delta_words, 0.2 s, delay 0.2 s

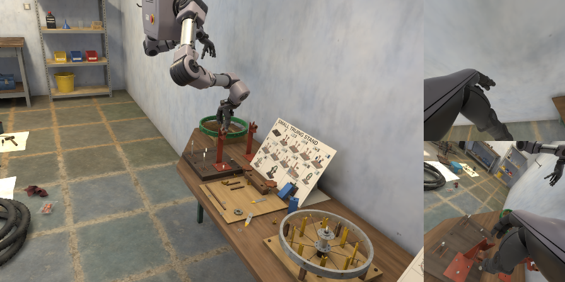R 94 604 1492, 1 100 0, -43 1 90, 54, tips 15 12 124, 24 81 126, 5 81 126, -11 40 66, -27 38 59. L 0 420 2250, 0 100 0, -67 0 -75, 96, tips 15 12 123, 26 -105 124, 5 -106 125, -16 -106 122, -40 -102 103. Base. Camera 871, 3 42 90, 100 -6 0

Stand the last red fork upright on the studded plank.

R right 2 away 3 tipaway 0 open 2t500499500i500502500m500502500r500500500l500500500 L right 0 tipaway 0 B500500500
